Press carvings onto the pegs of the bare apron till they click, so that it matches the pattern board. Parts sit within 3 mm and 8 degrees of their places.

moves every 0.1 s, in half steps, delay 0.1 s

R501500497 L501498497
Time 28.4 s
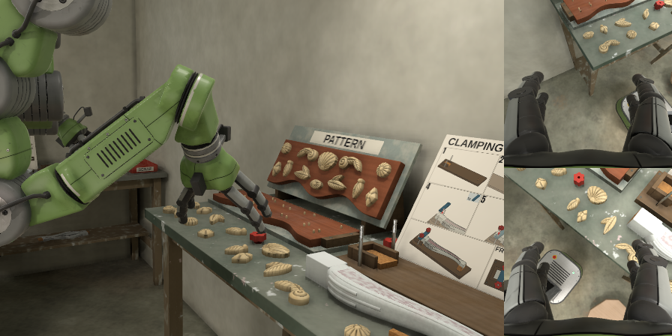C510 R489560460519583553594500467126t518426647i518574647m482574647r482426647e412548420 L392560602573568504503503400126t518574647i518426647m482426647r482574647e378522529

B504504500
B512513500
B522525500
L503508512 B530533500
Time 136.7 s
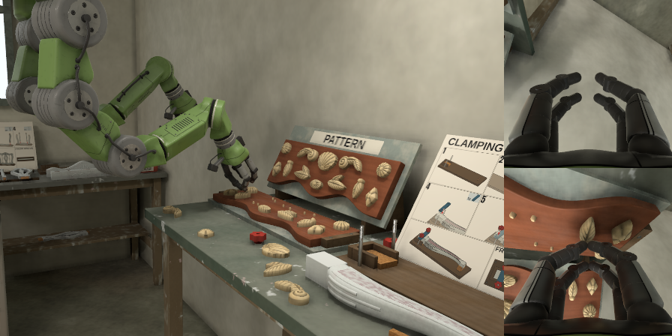C510 R497576607538582542426500567000t519493647i518507647m482508647r482494647e424545524 L454543676545580540422513561019t519517647i518482647m482482647r482517647e377536608

R498524497t500505498
R498532497t500509496i500487495m500487494r500514494
R500536496t500514494i500481491m500480490r500520490
R500538496t500515493i500480490m500480489r500520489
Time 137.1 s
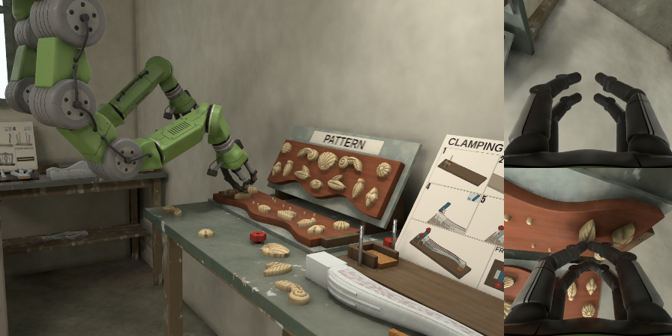C510 R497577608540581544426500568000t518493647i518506646m482507647r482495646e424546524 L453543676545579540422514561019t519517647i518482647m482482647r482517647e377536608

Rr500520489
hold
Rm500480490
hold
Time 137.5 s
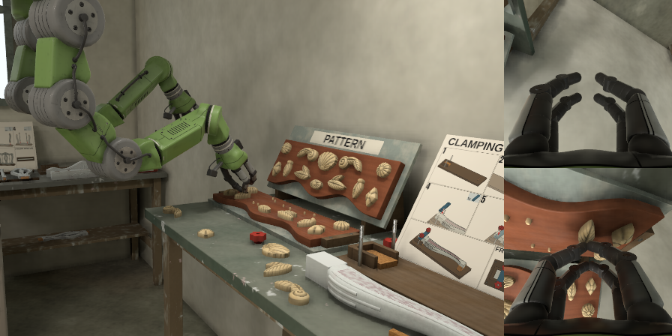C510 R497577608540580544426500568000t517494646i518506645m482506646r482496646e424546524 L453543676545579540422514561019t519517647i518482647m482482647r482517647e377536608

R499520494t501510495i500485493m500484492r500516491
R495486491t501496498i500501498m500500497r500499497
R478458485506508506500t501480501i500519501m500518500r500479500
R452442477525524511500t501475501i500526501m500525500r500473500
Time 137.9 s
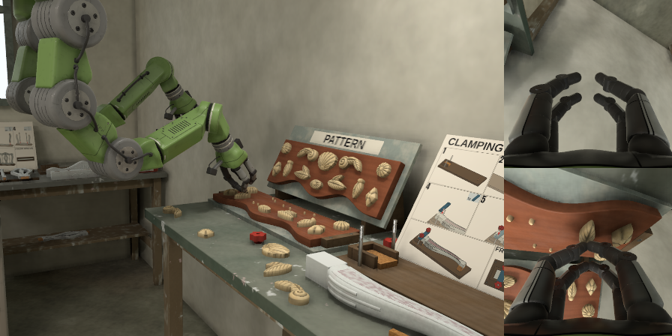C510 R496575607539581543427499568000t518492645i518506645m482507645r482495645e424545524 L454544676545580540422513561019t519517647i518482647m482482647r482517647e377536608

R432456470534538519500i500524502
R429474470534544526500m500513501r500486501
R435490473525546534500
R446498478512546544500
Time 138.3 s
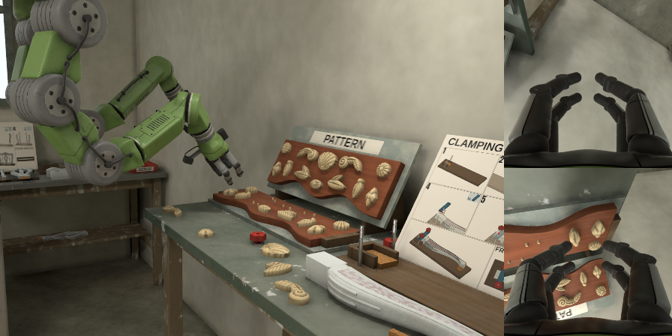C510 R482567601540577550451472583046t519469647i518531646m482531646r482469646e415546514 L453543676545579540422513561019t519517647i518482647m482482647r482517647e377536608

R450502483502548550500
R450504483492550553500
R449504481484552551500
R447506480477556548500
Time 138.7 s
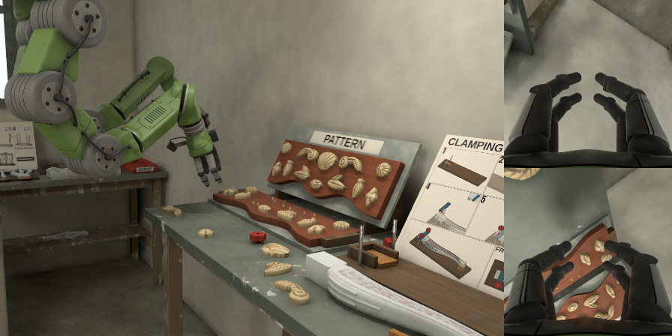C510 R471568597526589537497463593047t519469647i518532646m482532647r482468647e414542514 L454544676545580540422513561019t519517647i518482647m482482647r482517647e378536608

R447508480475558545500
R447512480472558539500
R443520478473560532500
R434526474475560524500
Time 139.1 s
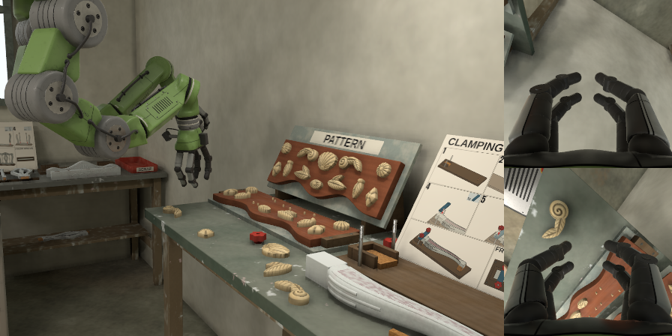C510 R459571593508599512545486588047t519469647i518532646m482532647r482468647e417533521 L454543676545580540422513561019t519517647i518482647m482482647r482517647e377536608

R435536473481548516500e488488495
R447550477491528508500e485514483 Le501500502
R466554485497514502500
R484544493
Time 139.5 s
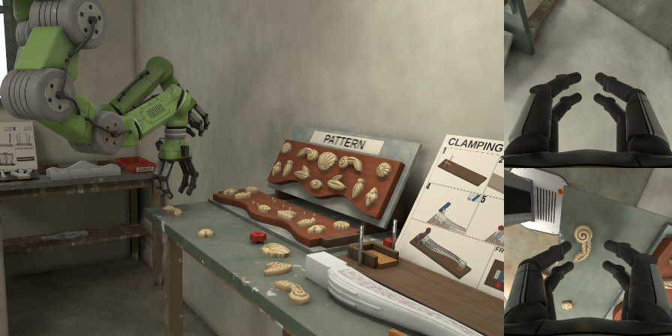C510 R447580587500600500570500571047t519469647i518532646m482532647r482468647e415531519 L454543676545580540422513561019t519517647i518482647m482482647r482517647e377536608

R495526496
R501510497
hold
hold
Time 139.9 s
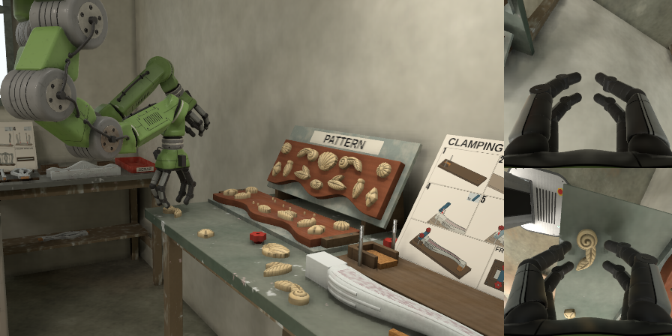C510 R446585587500600499571500570047t519469647i518532646m482532647r482468647e414534518 L454543676545580540422513561019t519517647i518482647m482482647r482517647e377536608

hold
R499502498
R499506498
R501508497501498502500
R501510497
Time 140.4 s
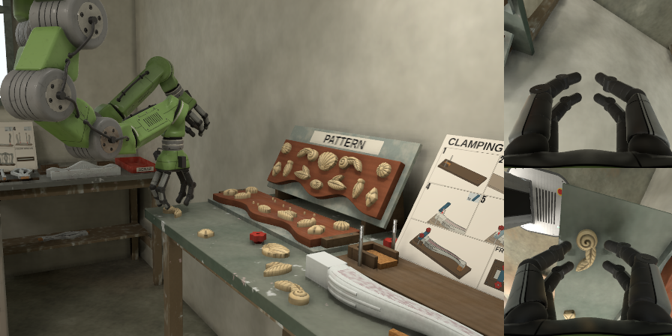C510 R446586587500600500571500571047t519469647i518532646m482532647r482468647e414534518 L454543676545580540422513561019t519517647i518482647m482482647r482517647e377536608

R499510498
R499510498
R499508498502498499500
R499508498
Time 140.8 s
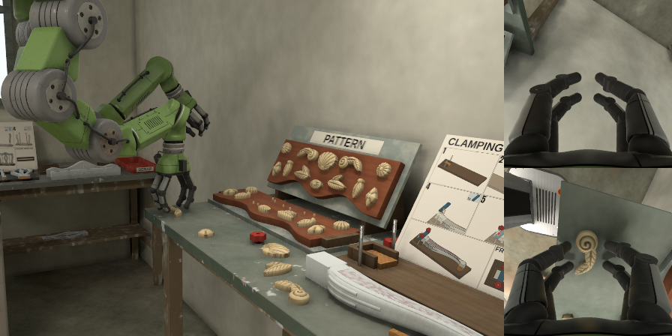C510 R446589587499600500570501571047t519469647i518532646m482532647r482468647e414535518 L454543676545580540422513561019t519517647i518482647m482482647r482517647e377536608

R499510498
R499510498
R499508498
hold
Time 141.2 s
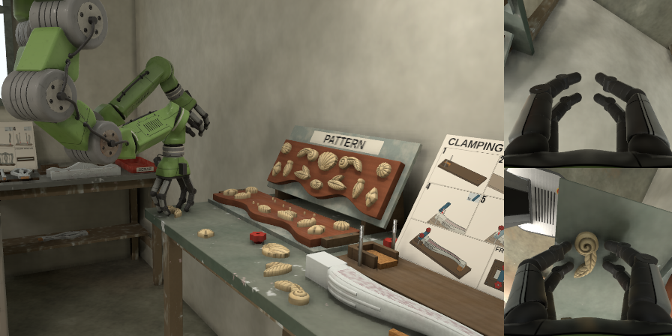C510 R446591587500600500570500572047t519469647i518532646m482532647r482468647e414536517 L454543676545580540422513561019t519517647i518482647m482482647r482517647e377536608

hold
Rt500503500i500497500m500497500r500503500
Rt500505500i500495500m500495500r500505500
Rt500505500
Rt500505500i500495500m500495500r500505500
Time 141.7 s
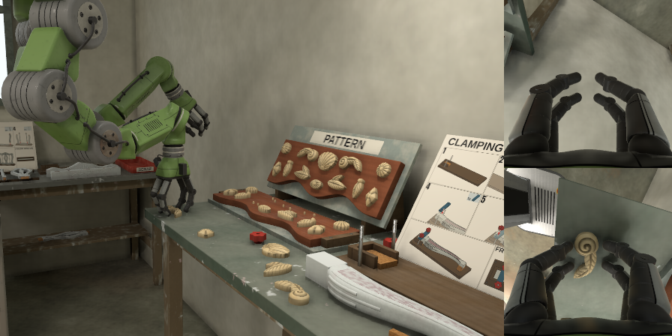C510 R446591587500600500570500572041t519472647i518529646m482529647r482470647e414536517 L454543676545580540422513561019t519517647i518482647m482482647r482517647e377536608

Rt500505500i500495500m500495500r500506500
Rt500505500i500495500m500495500
Rt500505500i500495500m500495500r500506500
Rt500499500i500501500m500495500r500506500
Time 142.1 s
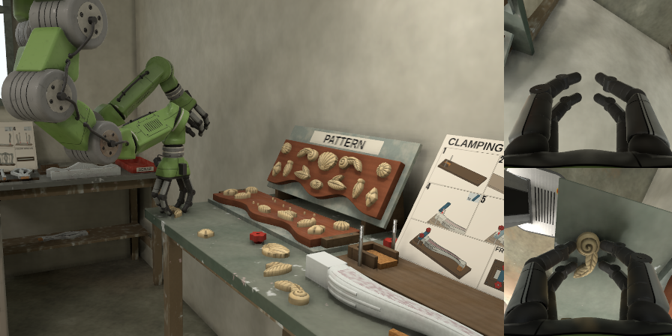C510 R446591587500600500570500572032t519477647i518525647m482524647r482475647e414536517 L454543676545580540422513561019t519517647i518482647m482482647r482517647e377536608

Rt500499500i500501500m500495500
Rm500495500r500506500
Rm500495500r500505500
Rm500495500r500505500
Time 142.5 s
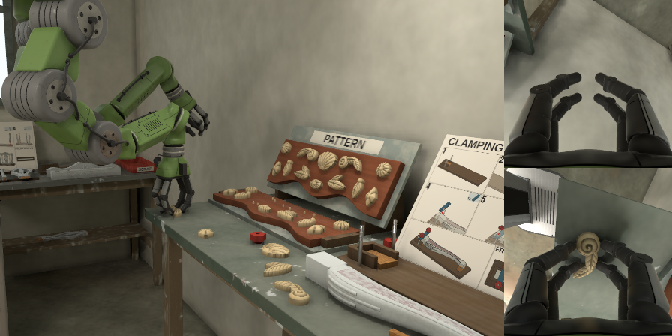C510 R446591587500600500570500572034t519476647i518526647m482519647r482480647e414536517 L454543676545580540422513561019t519517647i518482647m482482647r482517647e377536608

Rt500503499i500496499m500496499r500504499
Rt500509497i500488497m500489496r500510496
Rt500514495i500481494m500482492r500517493
Rt500515495i500480493m500479491r500519492
R499496498t500515495r500516493
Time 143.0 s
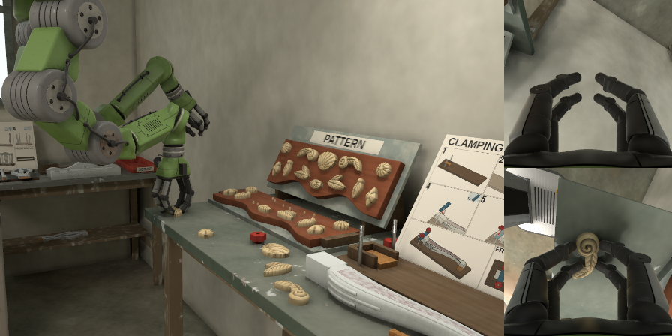C510 R446591587500600500570500572030t519477646i518523646m482517646r482484646e413536517 L454543676545580540422513561019t519517647i518482647m482482647r482517647e377536608

R501476497i500482494m500481492r500515494
R507450496r500513495
R521428492500502500500
R540420486
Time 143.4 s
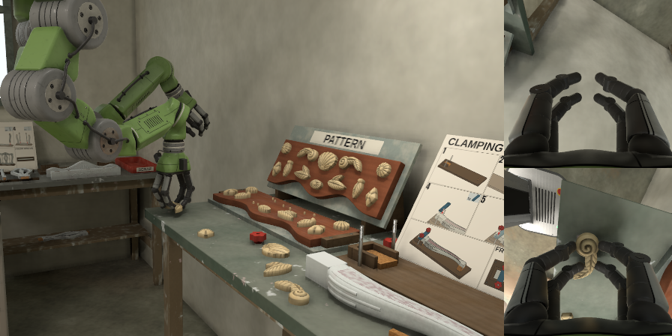C510 R447586587500600501570500572029t518477646i518522646m482517646r482486645e414534517 L454543676545580540422513561019t519517647i518482647m482482647r482517647e377536608

R574440475
R602468468500502500500
R616482465499504498500
R615488463499504498500
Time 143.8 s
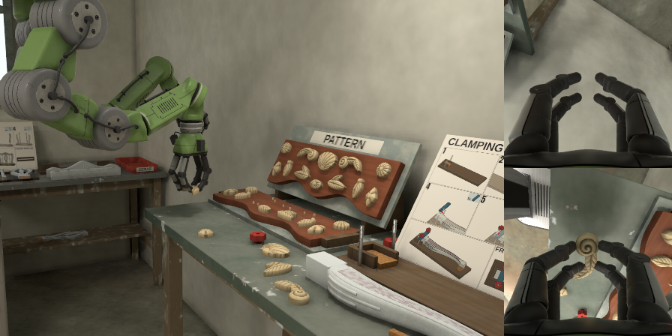C510 R462573582499600501571500571029t518477646i518522646m482517646r482486645e419528520 L454543676545580540422513561019t519517647i518482647m482482647r482517647e377536608

R615490463499506498500
R615492463499506498500
R616496465
R616500465501504497500
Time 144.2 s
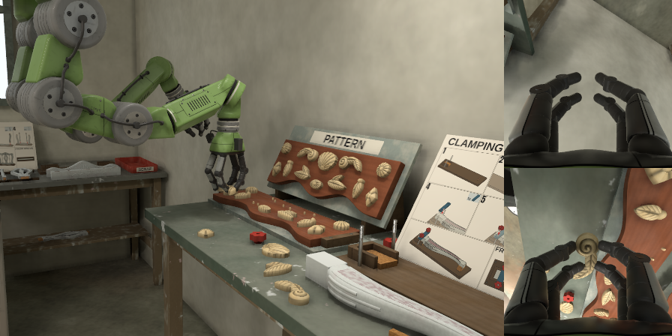C510 R487571574499600500573501568029t518477646i518522646m482517646r482486645e431526525 L454543676545580540422513561019t519517647i518482647m482482647r482517647e377536608

R615504463501504497500
R615506463501504497500
R616508465501504497500
R614508466500504496500
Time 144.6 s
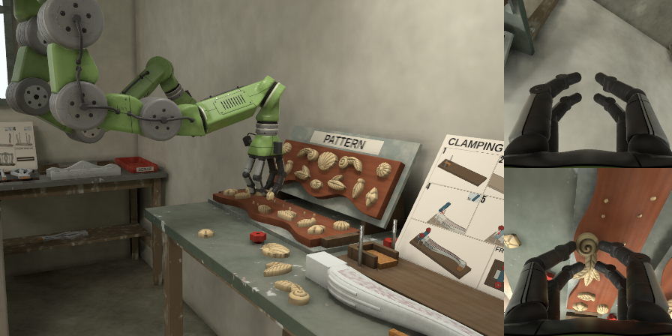C510 R513572567498600500575501566029t518477646i518522646m482517646r482486645e448522528 L454543676545580540422513561019t519517647i518482647m482482647r482517647e377536608

R602508468
R584508474
R554512482
R529514490
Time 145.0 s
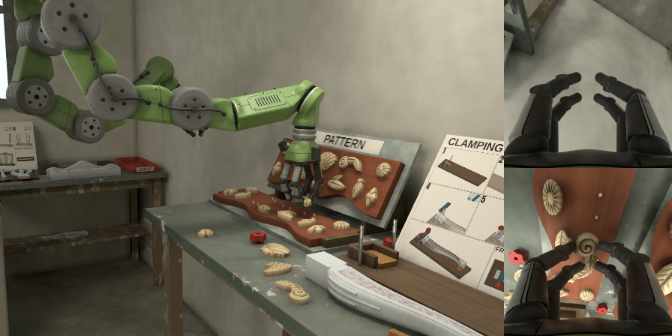C510 R537575559498600500576501565029t518477646i518522646m482517646r482486645e467515529 L454543676545580540422513561019t519517647i518482647m482482647r482517647e377536608

R511510496
R502504499
R500500500r500512496
hold
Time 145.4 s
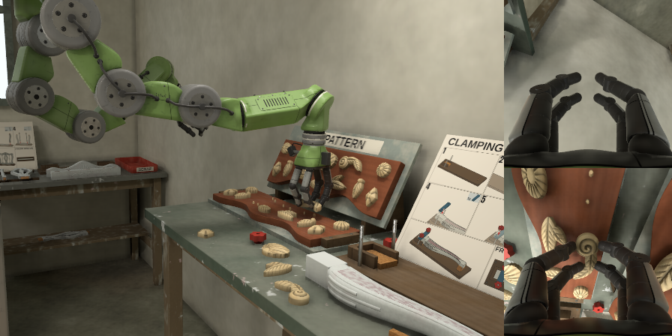C510 R540577558499600500576500565029t518477646i518522646m482517646r482486645e468515529 L454543676545580540422513561019t519517647i518482647m482482647r482517647e377536608

hold
hold
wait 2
R496498500
hold
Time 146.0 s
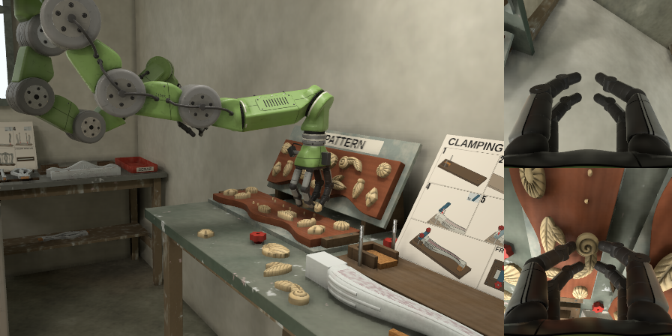C510 R540577559500600500576500565029t518477646i518522646m482517646r482485646e468515529 L454543676545580540422513561019t519517647i518482647m482482647r482517647e377536608

hold
hold
R496502500500498500500
R494508501500494500500
R494512501
